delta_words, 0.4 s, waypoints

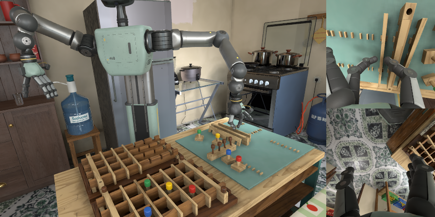R -589 193 887, 0 100 0, 97 0 -23, 126, tips 0 -75 145, 23 74 147, 0 74 147, -23 74 147. L 382 475 1024, 8 100 4, -85 9 -52, 14, tips 0 17 144, 23 -103 129, 0 -15 146, -23 -102 129. Base. Camera 542, -2 32 95, 100 6 0

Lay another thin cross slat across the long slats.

R right 0 tipaway 0i500500500m500500500r500500500 L left 9 down 14 away 15 tipaway 0 open 1t500500500i500500500m500500500r500500501
